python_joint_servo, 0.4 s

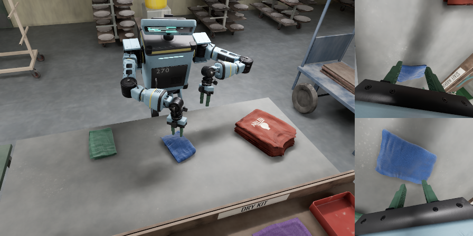R joints 101 15 -90 71 81 -82 95, 586 -71 955, 12 3 -99, 62 78 9, 41. L joints 98 51 -82 134 67 -83 3, 409 162 1015, 35 -15 -92, 93 21 32, 60. Torso joints 476. Base. Camera 1590 -373 2004, -72 21 -66, 26 96 3
right.servo_j([1.763, 0.269, -1.574, 1.233, 1.406, -1.423, 1.655])
right.gripper.move(0.041)
left.servo_j([1.704, 0.897, -1.427, 2.343, 1.172, -1.447, 0.053])
left.gripper.move(0.060)
torso.move(0.476)
base.move(0.000, 0.000, 0.000)

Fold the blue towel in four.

right.servo_j([1.791, 0.343, -1.600, 1.356, 1.434, -1.439, 1.396])
left.servo_j([1.709, 0.804, -1.472, 2.337, 1.105, -1.482, 0.145])
